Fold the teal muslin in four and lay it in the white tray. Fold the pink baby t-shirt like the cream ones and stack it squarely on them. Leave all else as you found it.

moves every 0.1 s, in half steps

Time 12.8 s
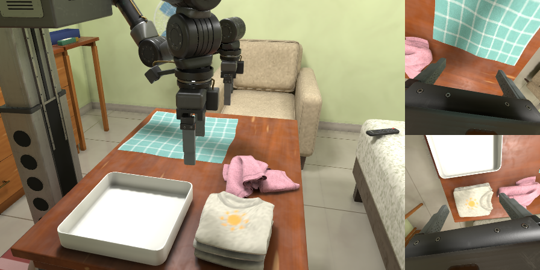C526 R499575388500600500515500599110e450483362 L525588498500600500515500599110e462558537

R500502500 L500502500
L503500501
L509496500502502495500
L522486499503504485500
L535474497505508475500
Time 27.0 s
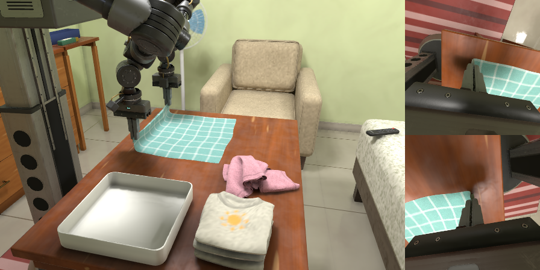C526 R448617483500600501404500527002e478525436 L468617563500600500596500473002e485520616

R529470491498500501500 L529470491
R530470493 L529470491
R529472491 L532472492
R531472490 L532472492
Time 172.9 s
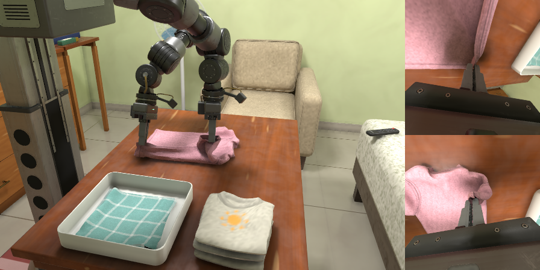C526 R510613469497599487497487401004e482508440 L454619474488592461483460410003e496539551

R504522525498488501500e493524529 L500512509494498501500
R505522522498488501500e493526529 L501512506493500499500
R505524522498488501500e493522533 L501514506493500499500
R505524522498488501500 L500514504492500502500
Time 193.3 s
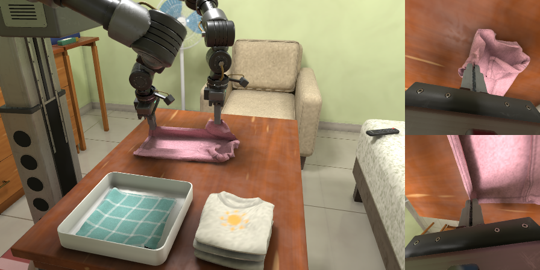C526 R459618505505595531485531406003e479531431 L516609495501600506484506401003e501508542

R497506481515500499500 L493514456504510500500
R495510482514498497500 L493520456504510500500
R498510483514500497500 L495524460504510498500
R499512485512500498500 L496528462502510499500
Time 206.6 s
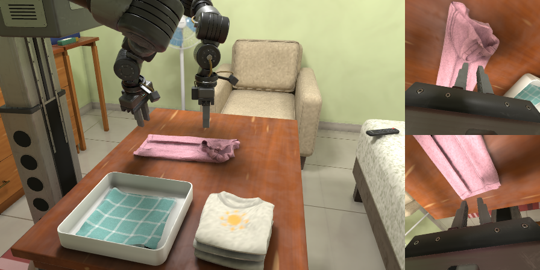C526 R456602482506595532451530418021e479517406 L505603478499600492501492400022e499515539

R496488480492530511500 L470486534497466504500e519478544
R498488483494532510503 L471488536498466505500e517476541
R498490483494532510500 L470488534500466504500e514476535
R499492480494530510504 L468488533500464504500e513476534
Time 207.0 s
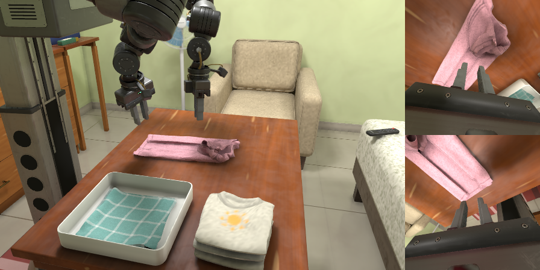C526 R455599478505596526432523431024e481511409 L499599485499600491526491404023e502512548

R498492483496530509500 L464490530500464504503e510484531
R496492484496530509500 L465492528498466505500e509486529
R497492486496528509500 L462492527498466505500e507490526
R498494488497528506500 L462494527500466504500e506488520
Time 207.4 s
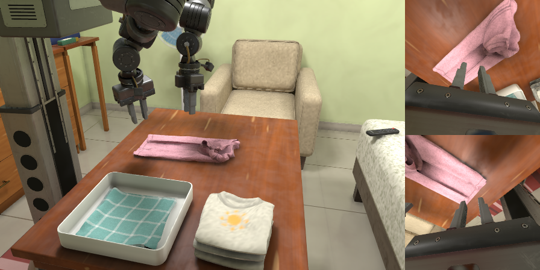C526 R454597474504597523418516445025e483508410 L493597490498599489547491412026e504510554

R499494489497528506500 L459494526500466504500e505488518
R499496489497528506503 L458496522500466504500e506484515
R499498489497528506500 L458496522498466505503e504490516
R499496489497528506504 L458496522498466505500e504488512
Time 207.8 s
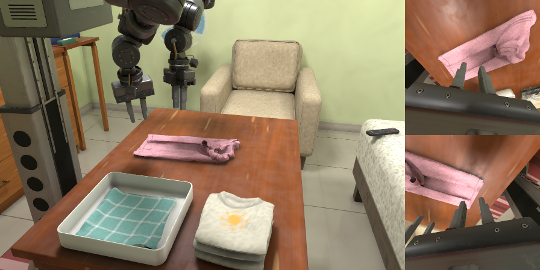C526 R454595472504598519407511465028e484505411 L483595496498599488570493429029e504509558

R500496491497528506500 L458496522500464504500e504490507
R498498492498528505500 L456498523501466506500e502492504
R498498492498528505500 L455498522501466506500e502488499
R499498489498528505500 L454498520500466504500e503482494
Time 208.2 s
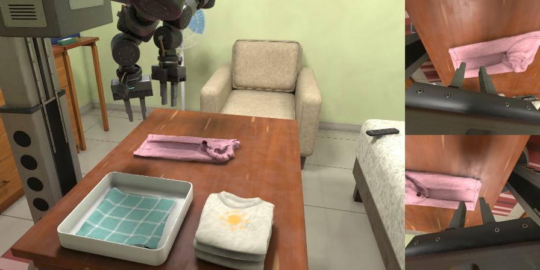C526 R454594470503598517402507482029e484502412 L475594500498599488584495446029e504508559

R500498491498528505500 L457498521500466504503e502484492
R498498492498528505503 L457498521500466504500e502490492
R498498492498526505500 L460498519500468504500e502492490
R499498494498522505500 L462498518500472504500e501488486
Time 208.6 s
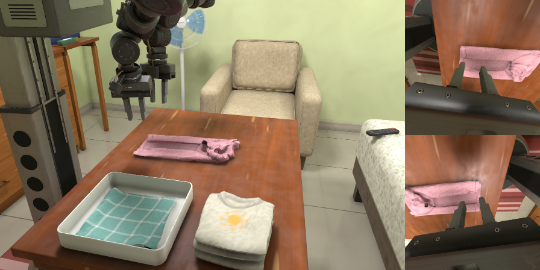C526 R453593468503599515400502505030e485501412 L464593505498599487596498472032e505507557

R499498494497518504500 L470500516500478504500e501480484
R500500496499514503500 L478500509499484503500e502474483
L489500506501490502500e501484488
Le502488495
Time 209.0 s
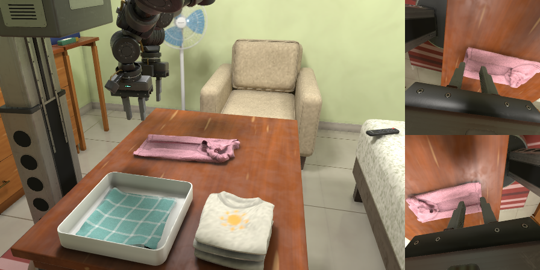C526 R453593467502599514401500515032e485499412 L460593507498599486599500484032e505505554

L498504501500500500500
hold
hold
hold
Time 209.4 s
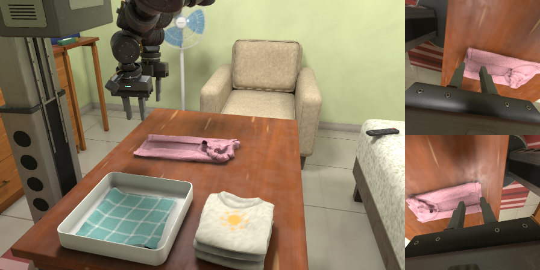C526 R453593467502599514401500515032e485500412 L459593508498599486599500485032e505505554

R500510500e505494509 L500510500e503498501
R500526500e505508509 L500524500e503512501
R500540500e504526507 L500540500e502528499
R502552499e501540502 L502552499e500540500
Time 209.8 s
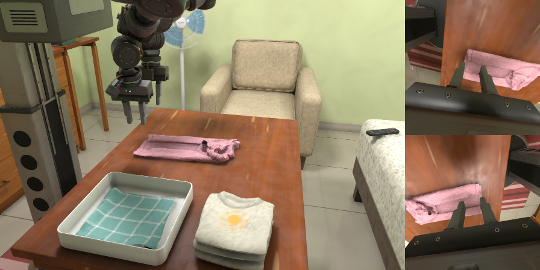C526 R453596467502599514401500515032e485503413 L459596508498599486599500485032e505510554

R499562498e500550500 L502562499e499548503
R499556498e500546500 L500556500e499544503
R500546500e501536502 L500546500e500536500
R500542500e502534504 L500542500e502532499
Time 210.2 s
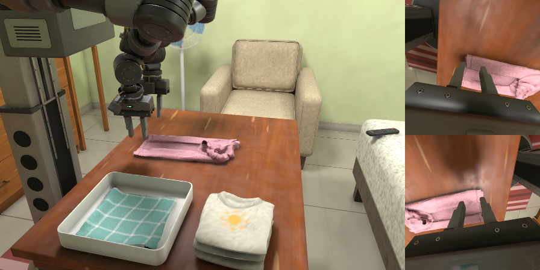C526 R453609467502599514401500515032e485515412 L459609507498599486599500484032e504521555

R500546500e502534504 L500546500e502532499
R500544500e502534504 L500544500e502532499
R500540500e503528505 L502540499e504528498
R500530500e506518506 L500530500e504518495
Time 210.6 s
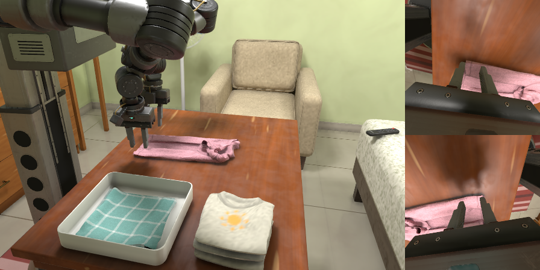C526 R453616467502599514401500515032e485523412 L459616507498599486599500484032e504530555

R500516500e501504506 L500516500
Re501494502
hold
hold
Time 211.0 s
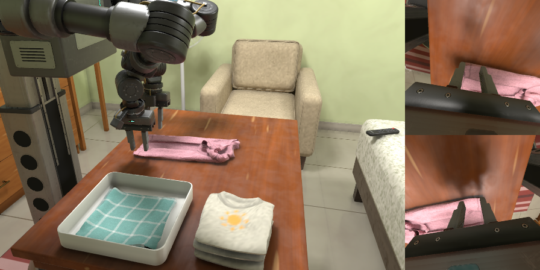C526 R453619467502599514401500515032e485525413 L460619507498599486599500484032e505531554

hold
R499504503499502498500 L499504498
R496506509498504496503 L494506494501502497503
R492508515498506496500 L493508490501506493500
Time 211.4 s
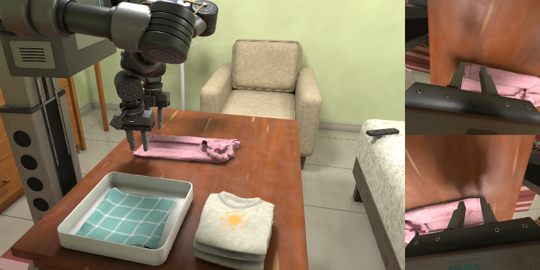C526 R453619468503599513401501516035e486525415 L459619507499599486599499484032e504532553

R490510519497508495500 L491510487501508493500
R490512519497508495500 L492510484501506493500
R490514519497506495500 L492514484501504493500
R492520515498504496500 L493520488499504494500
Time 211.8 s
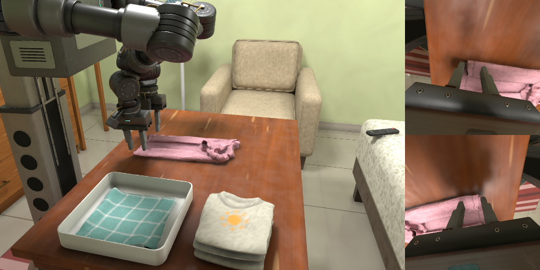C526 R451621472508599511402505521035e488527427 L457621504503599487598494479035e502533544

R494524510499504498500 L495524491
R497520506 L497520495
R500516504 L498516496
hold
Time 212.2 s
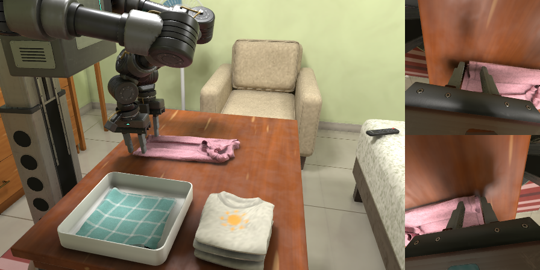C526 R450625474508599510403506523035e487531430 L457625503505599487597493478035e501537543

hold
hold
L500504500
R502506499 L500506500
L500506500
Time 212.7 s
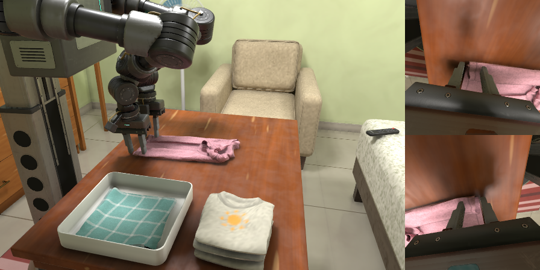C526 R450625474508599511403506523035e487532430 L457625503505599486597492479035e501537543

R500506500 L500506500
R500506500 L500506500
R500508500 L500508500
hold
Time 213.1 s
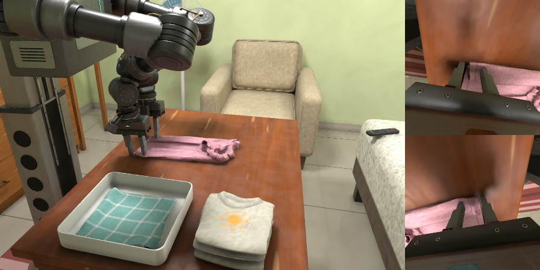C526 R450626474508599510403506523035e487533429 L457626502505599486597492479035e501538544

R500506500 L500506500
L500506500
hold
R501504502
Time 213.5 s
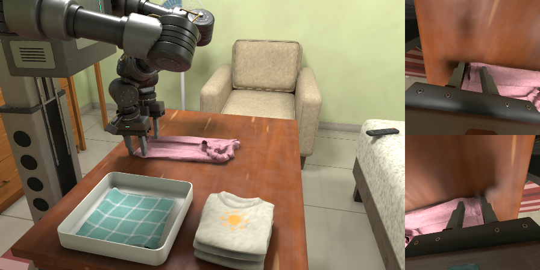C526 R450627474509599511403506523035e487533429 L456627502505599486597492479035e501538544

hold
hold
hold
L502504499
R500506500 L502506499
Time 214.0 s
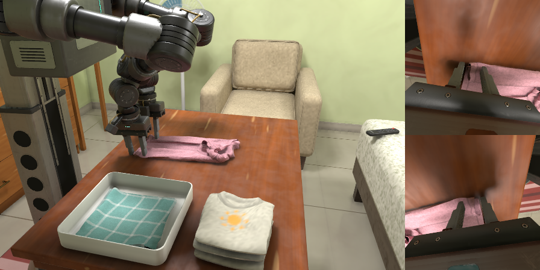C526 R450627474509599510403506523035e487533429 L457627502505599486597492478035e501538544

hold
R500508500
R502508499500500500495 L500506500500500500496
L502506499
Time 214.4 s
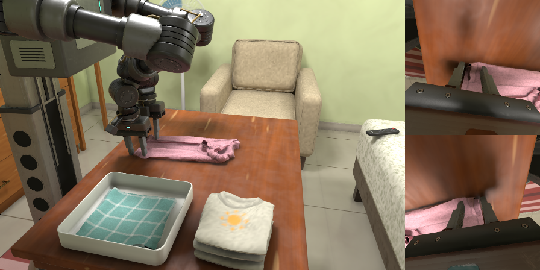C526 R450627474509599510403506523035e487534429 L457627502505599486597492478034e501539544

R504506500500500500490 L504506498500500500491
R506506499 L506506499
R504506500501500502495 L506506499501500502494
R506506499 L506506499
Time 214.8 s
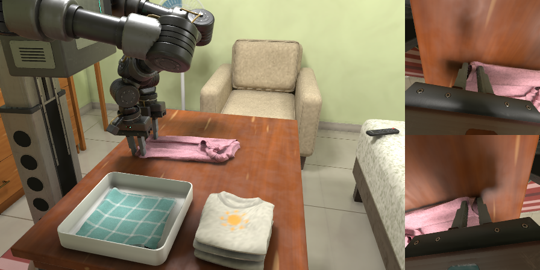C526 R451627474509599511403506523021e487533428 L458627502505599487597493479020e501538544

R506508499500500500494 L504506500500500500495
L506506499
R504506500498500501492 L504508498500500500492
R506506499500500500492 L506506499500500500492
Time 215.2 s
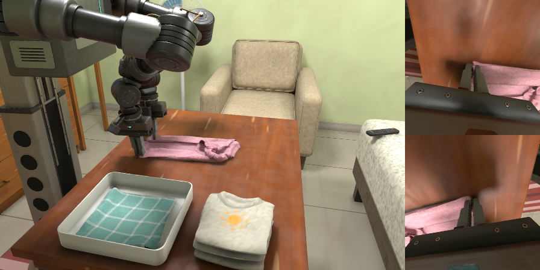C526 R452627474509599510403507523007e487533428 L458627502505599487597492479007e501538545

R506508499501500502500 L504506500
R505508497 L505508497
R507506496 L505506497
R508506498 L506506499
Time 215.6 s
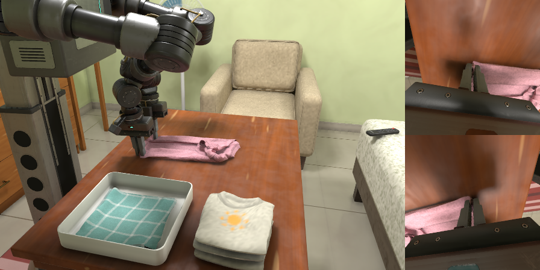C526 R453627473508599511403506523006e487533426 L459627502505599487597492479006e501538545

L506508499
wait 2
L502506499
R504508498
hold
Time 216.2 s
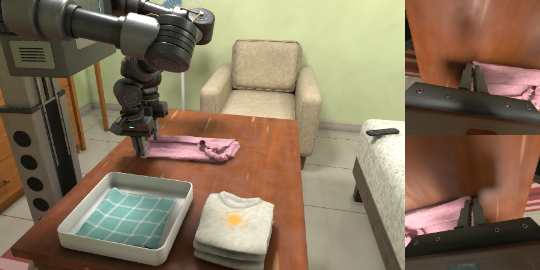C526 R453627473508599511403506523007e486533425 L459627502505599487597492479006e502538545

hold
hold
R506496499 L506496499501500502500
R511486499 L511486499
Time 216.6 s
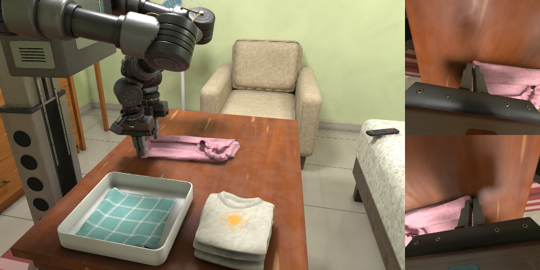C526 R454626473508599511403506523005e487532425 L460626502505599487597493479005e502537546

R515474499501500502495 L517474498501502502495
R520464499 L520464499502502504500
R526458498502498504500 L525458496501500506500
R532458497501498506500 L531458495501500506500
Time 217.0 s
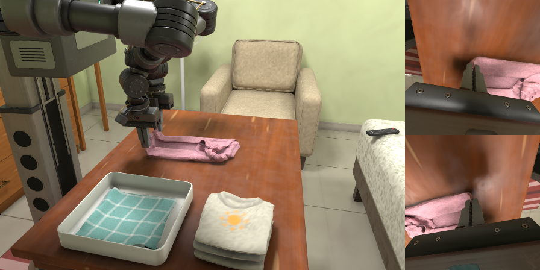C526 R458618473506599511403503522004e487524422 L465618501501599488597496478004e504530549

R537460494501498506500 L537460494501500506500
R540460495501498506500 L539462493502498508500
R540462495502498508500 L539464493500498509500
R542462494502496508500 L541462492500498509500
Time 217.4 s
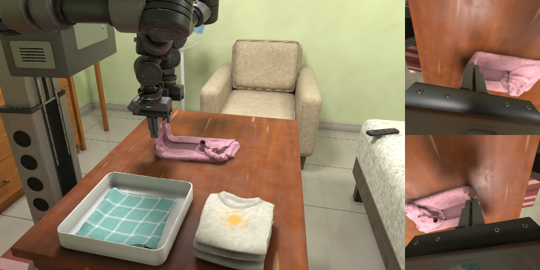C526 R466610471502599512402499521004e486514413 L472610500497599488598501479003e506522555

R542466494502496508500 L542466494500498509500
R544468493502496508500e489450474 L542468494502498508500
R545470492500498509500e490454481 L542470494502498508500
R548470493500496509500 L544470493502498508500
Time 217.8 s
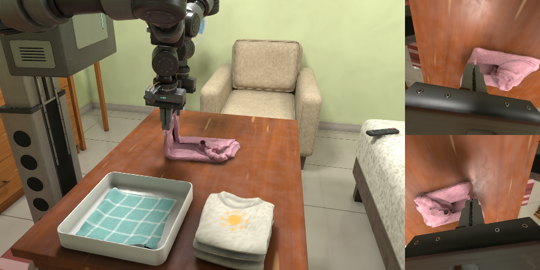C526 R476602470494599513402492518004e484505408 L482602498490599489598508480003e507515560

R548474493502496508500 L544474493502496508500
R551476493502496508500 L546476494503496510500e502466508
R550484492502496508500 L548484493501496511500
R553490492502496508500 L550492492501496511500
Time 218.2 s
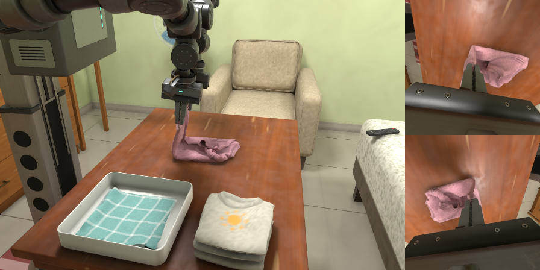C526 R486597468489598514402487515004e482501405 L491597497484598490597514483003e507510561

R554502492502496508500 L550504492503498510500
R554512492503496510500 L550512492503498510500
R552522491501496511500 L545520492502498508500
R550528492500498509500 L544528493502498508500
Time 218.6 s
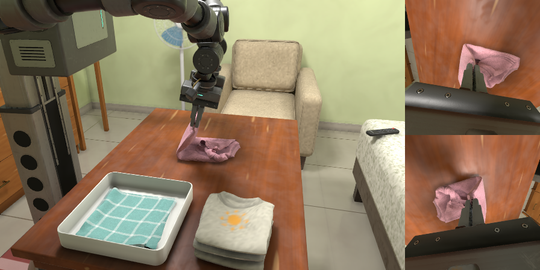C526 R498599466480597515403478512004e484503408 L502599495477597492596522485003e507511558

R548532493501498506500 L542534494502498508500
R546534494501496506500 L542536494502496508500
R544538493502496508500 L542536494502498508500
R544538493502498508500 L542538494502498508500
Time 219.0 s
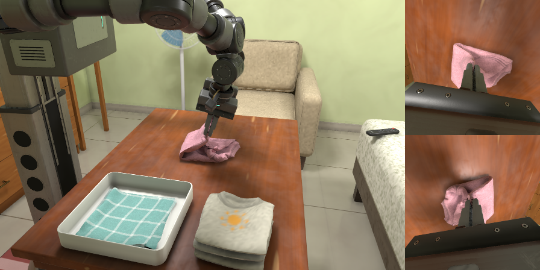C526 R508606465474595516404473509004e486508415 L511606494470595493595529487003e506516550

R542540494502498508500 L540542495502498508500
R540540495501498506500 L537542494502498508500
R534540496501498506500 L536540495502498508500
R531536495501498506500 L531536495501498506500
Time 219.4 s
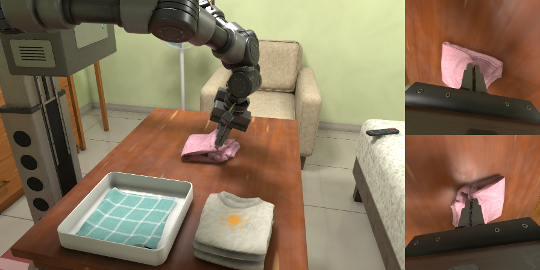C526 R516614464469594517406467508004e488516425 L519614493464593493593535488003e502523538

R525530496 L525532496502500504500
R519522497501500502500 L520522496501500502500
R511514499501500502500 L512512496
hold
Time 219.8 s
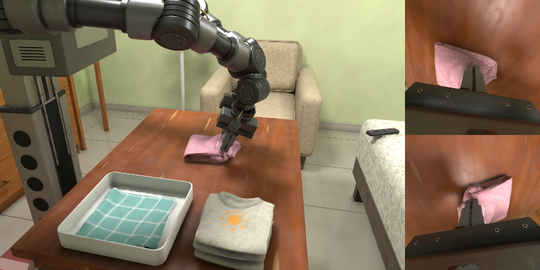C526 R519618463467593517406466507004e489521433 L522618492463593494592537488003e497528527

hold
L501502502
hold
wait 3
R499504498 L500504500
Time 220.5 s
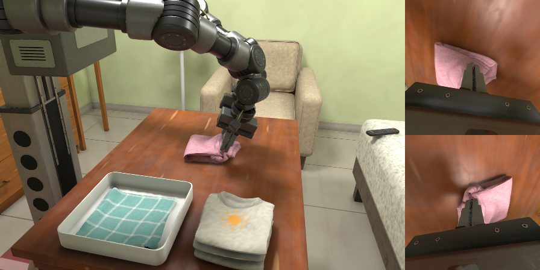C526 R519618463467593517406466507004e489521433 L522618492463593494592536488003e497528528

R498504496 L501506497
R498506496 L500508496
R500506496500500500520 L500508496500500500521
L499506498
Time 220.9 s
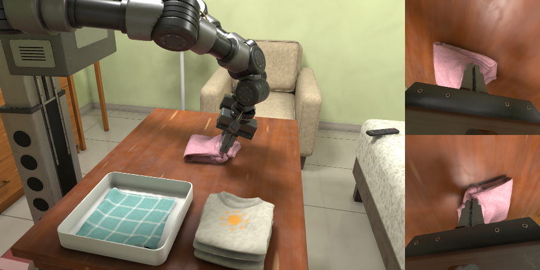C526 R519618462467593517406466507004e489522432 L522619491463593494592536488003e497529526

hold
hold
hold
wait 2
R504502500499500498500 L504504500501500497500
